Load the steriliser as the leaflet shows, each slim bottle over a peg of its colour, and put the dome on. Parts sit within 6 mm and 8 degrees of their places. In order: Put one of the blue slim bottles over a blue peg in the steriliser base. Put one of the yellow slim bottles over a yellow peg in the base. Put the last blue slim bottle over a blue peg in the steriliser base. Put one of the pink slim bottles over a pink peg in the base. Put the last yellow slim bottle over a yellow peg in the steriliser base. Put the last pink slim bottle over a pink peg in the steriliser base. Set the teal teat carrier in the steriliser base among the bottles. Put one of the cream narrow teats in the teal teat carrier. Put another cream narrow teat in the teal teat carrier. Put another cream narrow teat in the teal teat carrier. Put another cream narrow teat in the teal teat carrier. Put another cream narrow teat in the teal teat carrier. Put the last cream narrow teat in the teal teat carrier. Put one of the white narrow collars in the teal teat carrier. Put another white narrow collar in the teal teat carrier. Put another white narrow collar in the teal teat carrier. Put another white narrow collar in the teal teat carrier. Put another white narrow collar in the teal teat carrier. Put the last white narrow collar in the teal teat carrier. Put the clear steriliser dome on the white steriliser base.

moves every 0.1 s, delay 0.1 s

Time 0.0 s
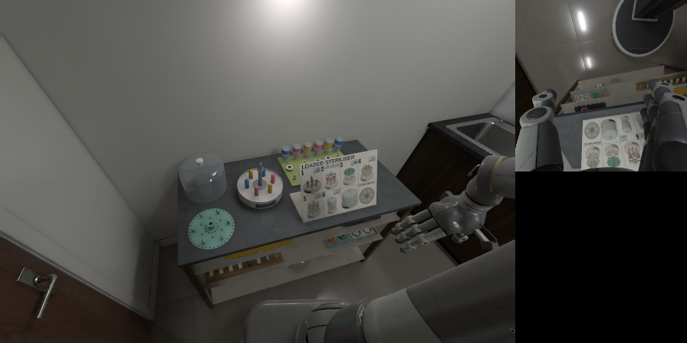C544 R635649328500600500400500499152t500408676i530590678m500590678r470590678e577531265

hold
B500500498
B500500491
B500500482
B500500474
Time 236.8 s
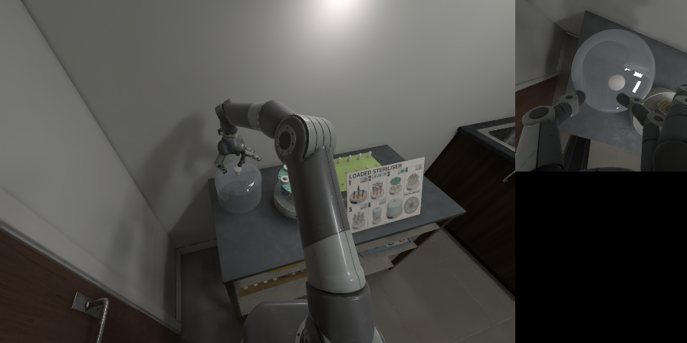C544 R473662425495600507586501550055t500460676i530624657m500538678r470625657e525563338

R508508516501510500500
R506504510501506500500
R503502506501504500500
R501501503
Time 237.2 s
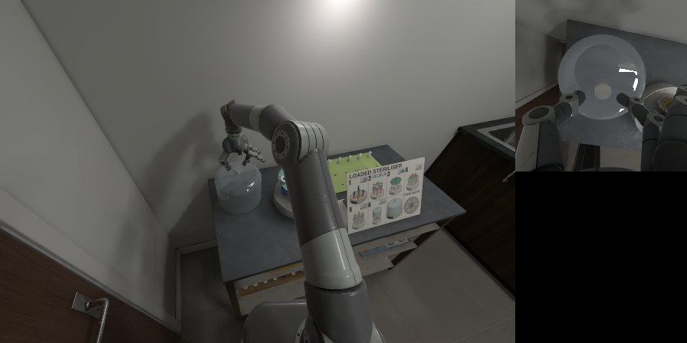C544 R476665431496600508593500538055t500460676i530624657m500538678r470625657e524569341

R501501501500501500500
hold
hold
R500500500
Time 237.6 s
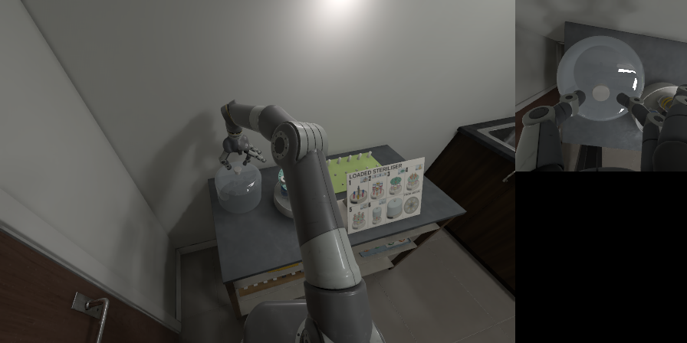C544 R477665432496600508593500536055t500460676i530624657m500538678r470625657e523569342

hold
Rt500499500
Rt500492503i500496504m500508502r500495504
Rt500475505i500487510m500524504r500485512
Rt500459503i500475517m500535503r500474518
Rt500456498i500476515m500543498r500472517
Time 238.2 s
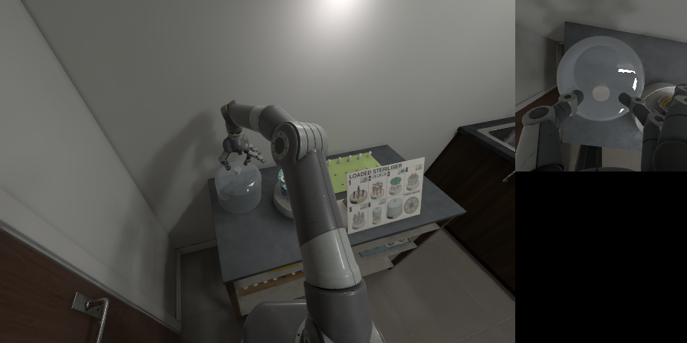C544 R477665432496600508593500536071t500453679i530620661m500547681r470620661e523569342

Rt500470496i500478511r500478511
Ri500487506m500518496
Rt500490497
hold
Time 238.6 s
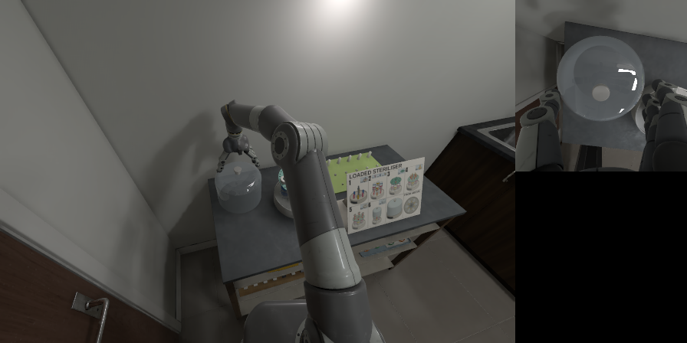C544 R477665432496600508593500536152t500413678i530593677m500588679r470592677e523569342

R500501500t500501498i500495500m500497499r500495500
R500509500t500512499i500488500m500488499r500487500
R501517500500500499500i500488500r500488500
R501519500t500510499i500489500m500489500r500488500
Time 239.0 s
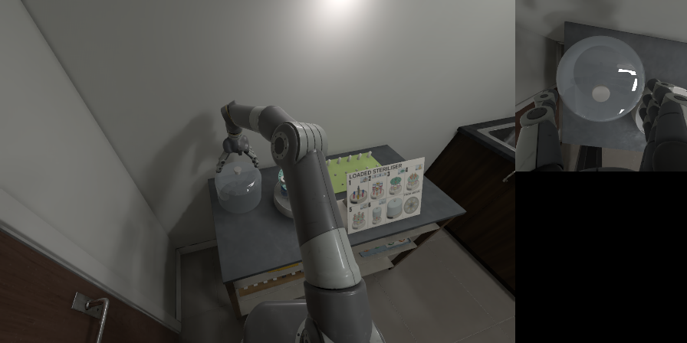C544 R477667432496600508593500536150t500412677i530585678m500585679r470585678e523570342

R500515500500500500500t500508500i500489500m500488500r500488500
R500510500t500507500i500489500m500488500r500488500
R501506500t500506500i500489500m500488500r500488500
R500503500t500507500i500489500m500488500r500488500
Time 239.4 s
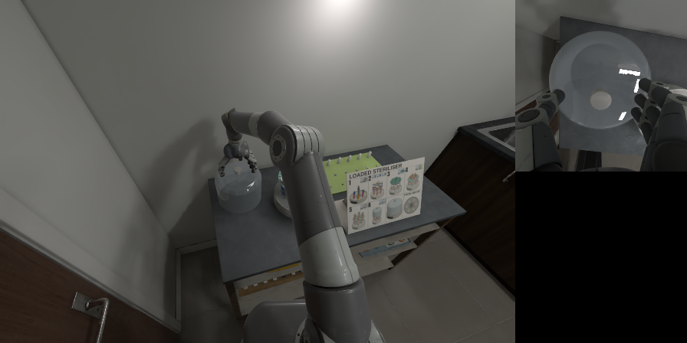C544 R477674432497600508593500536123t500424676i530571678m500570678r470569678e523573344

R500501500t500507500i500489500m500488500r500488500
Rt500508500i500489500m500488500r500488500
Rt500509499i500489500m500488500r500488500
Rt500510499i500488500m500488500r500488500
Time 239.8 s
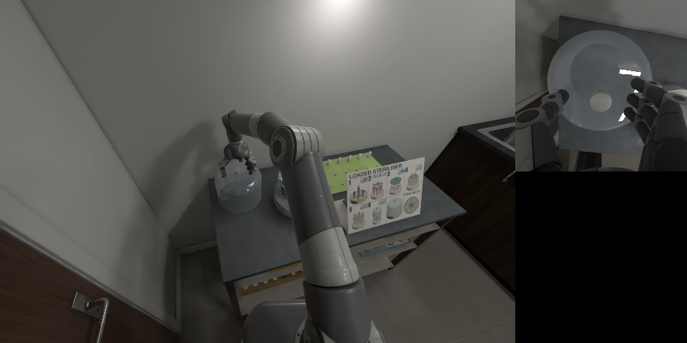C544 R477675432497600508593500536102t500431676i530558678m500556678r470555678e523573344

Rt500511500i500488500m500488500r500488500
Rt500511500i500488500m500490500r500495500
Rt500511500i500495500m500495500r500495500
Rt500511500i500495500m500496500r500497500
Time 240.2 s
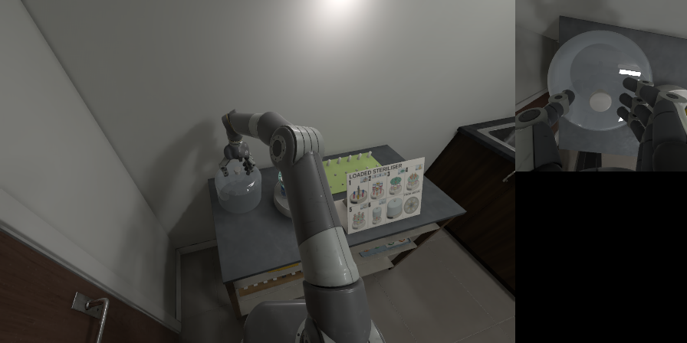C544 R477675432497600508593500536077t500442676i530544678m500542678r470542678e523573344

Rt500512500m500498500
Rt500507500i500499500m500499500r500499500
Rt500502500i500497500m500498500r500497500
Rt500503500i500499500m500499500r500499500
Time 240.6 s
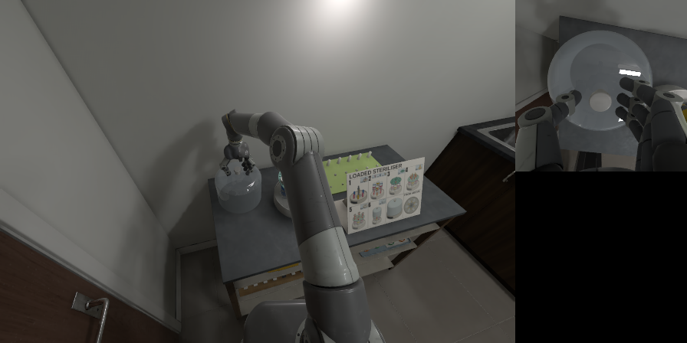C544 R477675432497600508593500536062t500454676i530540678m500539678r470540678e523573344

Rt500502500
Ri500497500m500497500r500497500
Rt500505500i500494500m500495500r500495500
Rt500505500m500495500r500495500
Rt500505500i500494500m500495500r500495500
Rt500505500i500494500m500495500r500495500
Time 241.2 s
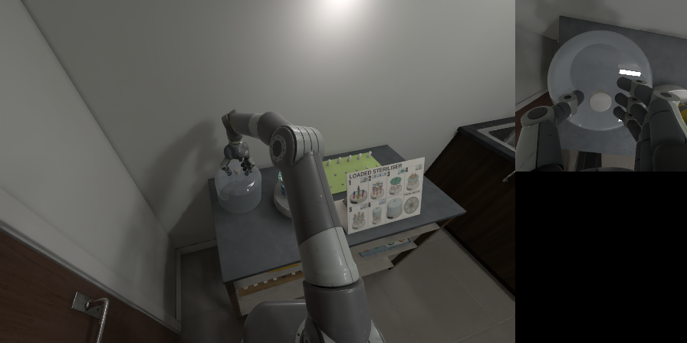C544 R477675432497600508593500536053t500458676i530534678m500534678r470535678e523573344

Rt500505500i500494500m500495500r500495500
Rt500505500i500494500m500495500r500495500
Rt500506500i500494500m500495500r500495500
Rt500506500i500494500m500495500r500495500
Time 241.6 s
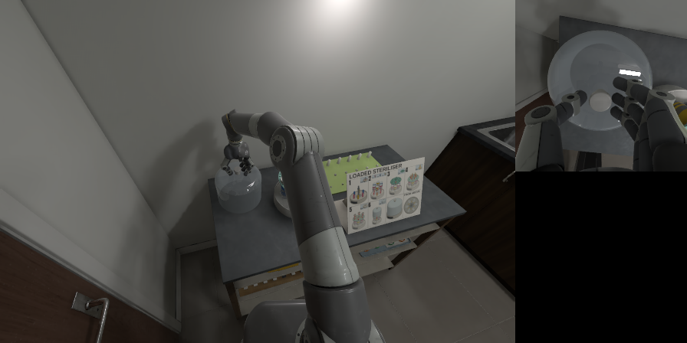C544 R477675432497600508593500536042t500463676i530528678m500529678r470529678e523573344

Rt500506500i500494500m500495500r500495500
Rt500506500i500494500m500495500r500495500
Rt500506500i500494500m500495500r500495500
Rt500501500i500494500m500495500r500495500
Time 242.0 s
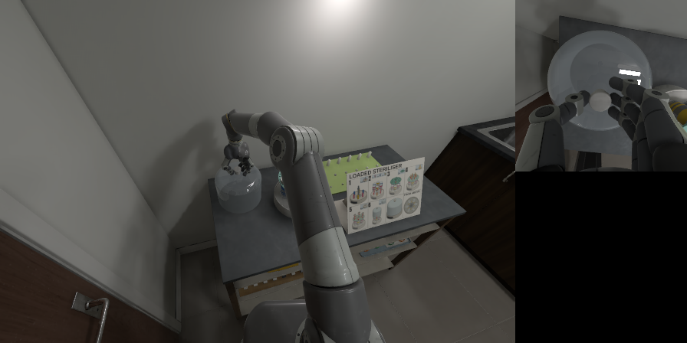C544 R477674432497600508593500536030t500470676i530521678m500523678r470524678e523573344

Ri500494500m500499500r500494500
Ri500494500r500494500
Ri500494499r500494499
Ri500494499r500494499
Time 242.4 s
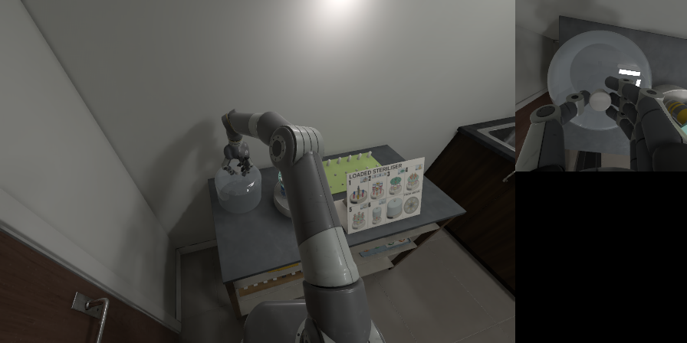C544 R477674432497600508593499536029t500470677i530514679m500521679r470520678e522573344

Ri500494500r500495500
Rr500496500
Rr500496500
Rr500496501
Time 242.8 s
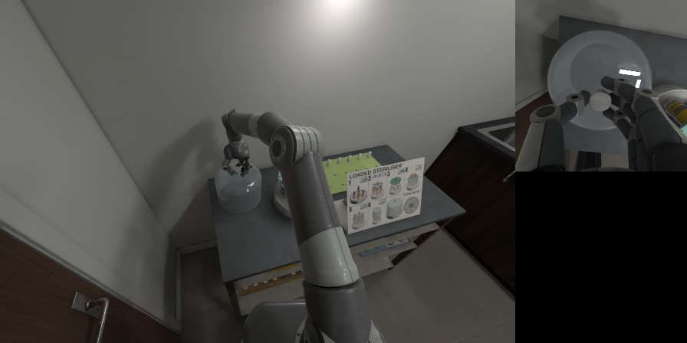C544 R477674432497600508593499536029t500470676i530508678m500522679r470514678e522573344

Rr500496501
Rr500496501
Rt500503499i500499499m500498499r500500499
Rt500506498i500497499m500497499r500500499
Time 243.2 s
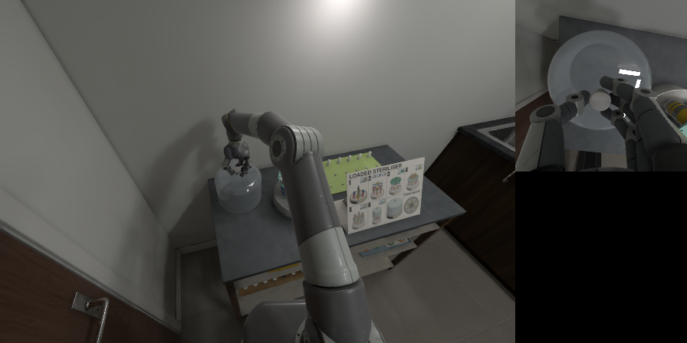C544 R477674432497600508593499536029t500470676i530506678m500522679r470510678e522573344

Rt500509497i500496498m500495498r500500499
Rt500509498r500498500
R501499500t500508498m500495499r500498500
R501493500
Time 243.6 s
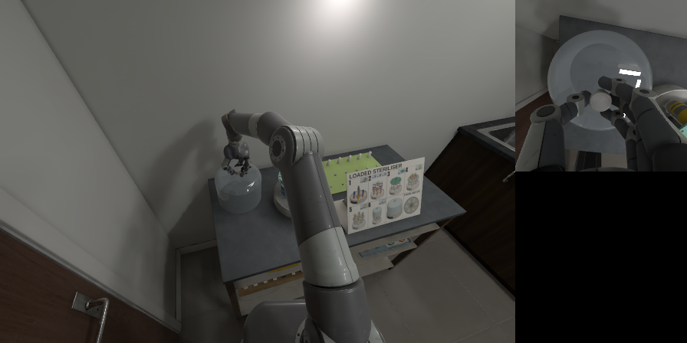C544 R477674432497600508593499536026t500472676i530503677m500521678r470509677e522573344

R501485500i500499500m500493498
R503471500i500498500r500498499
R507459499
R513450498e510480489
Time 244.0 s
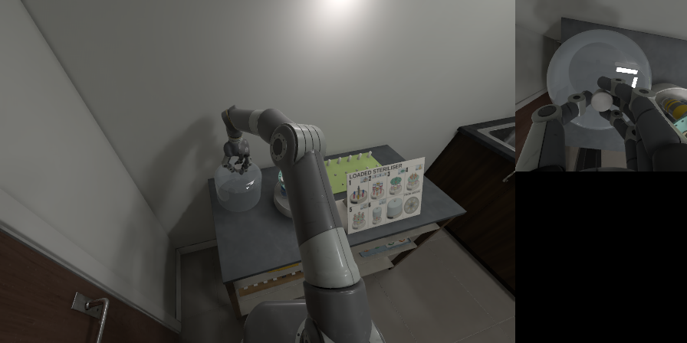C544 R477668431497600508593500536026t500474675i530502676m500522679r470508677e523570342

R517449498e512481489
R518449498m500491497
R518450498
R519450497
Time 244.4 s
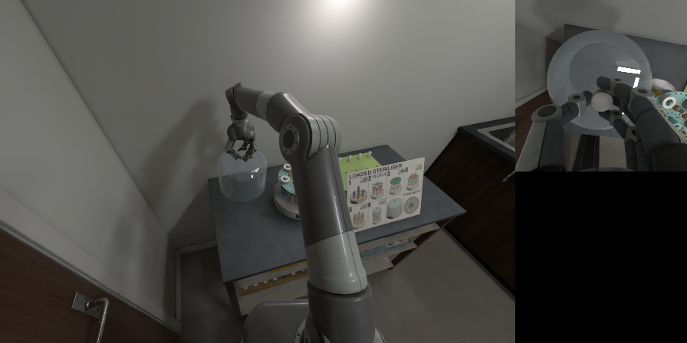C544 R484646431497600509593500536025t500474675i530501676m500522679r470507676e527561336

R522451498
R528455497
R534460496
R541469495
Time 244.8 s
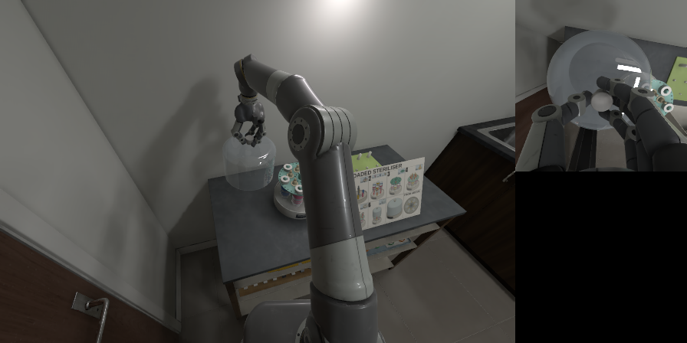C544 R494625430497600509593500536025t500474675i530501676m500522679r470506676e531554331

R547478495
R551487495e525489489
R552494494
R553497494
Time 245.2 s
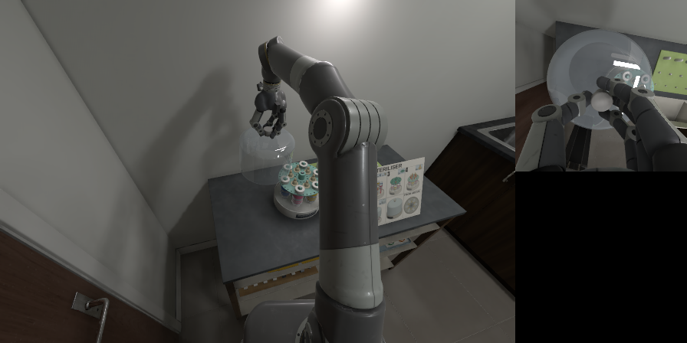C544 R514615427497600509593500536025t500474675i530501676m500522679r470506676e540548325

R553498495
R552501494
R550504494
R542506495
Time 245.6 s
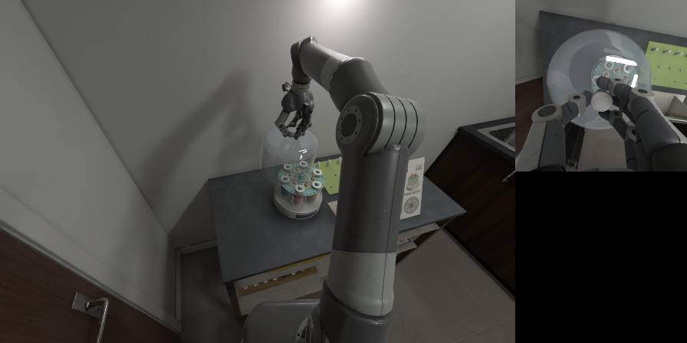C544 R538615425497600508593500536025t500474675i530501676m500522679r470506676e549545320

R532507497
R519505498
R510503499
R506501499
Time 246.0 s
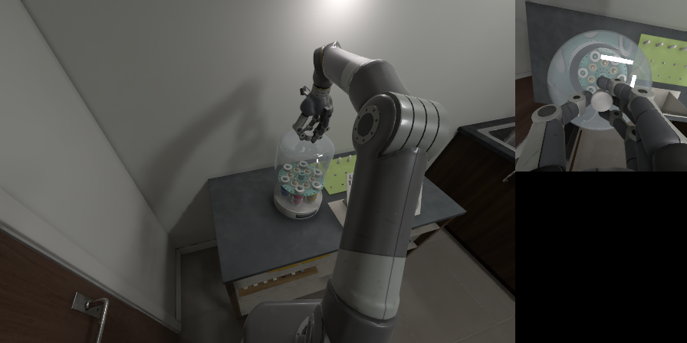C544 R552618423497600508593500536025t500474675i530501676m500522679r470506676e554544319

R503500499
hold
hold
R499507499501500499500
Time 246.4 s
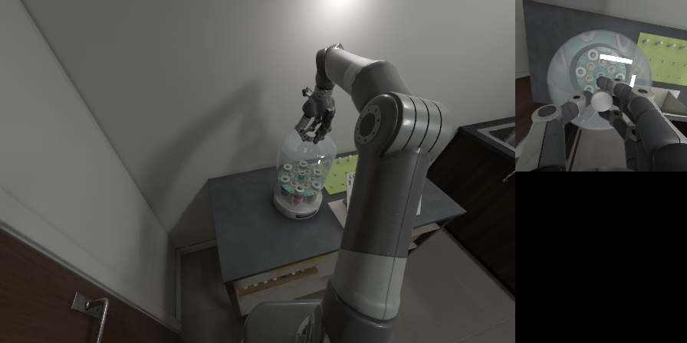C544 R554618423497600508593500536025t500474675i530501676m500522679r470506676e555544319

R500518499501500498500
R500531499501500498500e504502502
R500541500
R500547500
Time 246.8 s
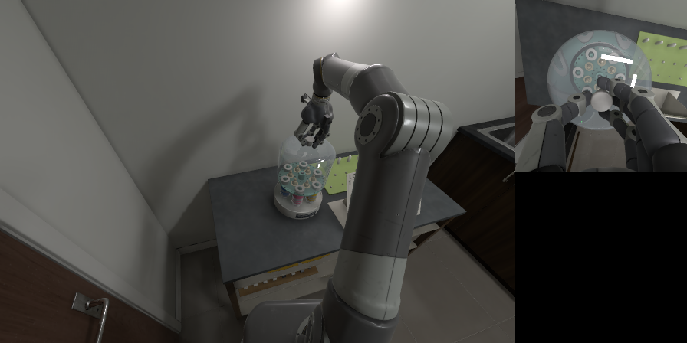C544 R554626423499600509593497536025t500474675i530501676m500522679r470506676e556544319

R500546500
R500541500
R500535499
R500525499
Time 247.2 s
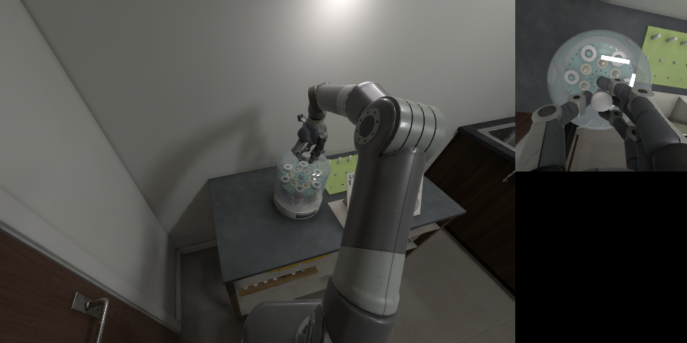C544 R554647423500600509593497536025t500474675i530501676m500522679r470506676e558548323

R500516499
R500508500
R500505500
R500502500
